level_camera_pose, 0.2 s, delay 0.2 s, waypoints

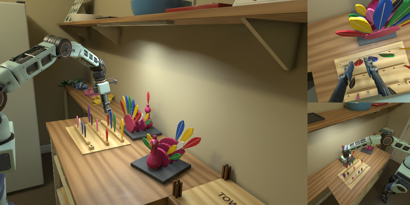R -263 459 1399, 17 98 10, 51 0 -86, 40. Base. Camera 1436, 1 27 96, 100 -3 0
R434615600517598510551500414040 B500500500

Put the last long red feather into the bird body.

R434615600518598511551500414000
